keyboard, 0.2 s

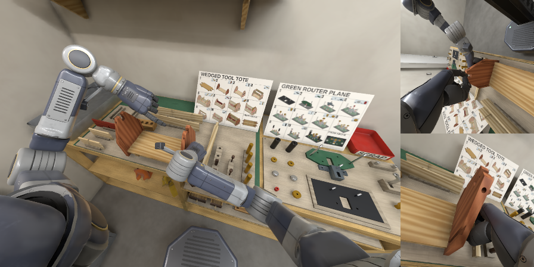R -42 534 326, -15 97 18, 49 -9 87, 0, tips 18 35 125, 18 55 126, 7 45 63, -10 43 56, -22 41 51. L -177 336 399, 26 82 50, -78 -12 61, 0, tips 33 -78 94, 29 -110 122, 5 -40 64, -9 -37 59, -22 -37 55. Base. Head 9 49. Camera 624, 0 75 66, 100 0 0

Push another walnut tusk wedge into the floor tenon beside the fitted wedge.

R> d1 f2
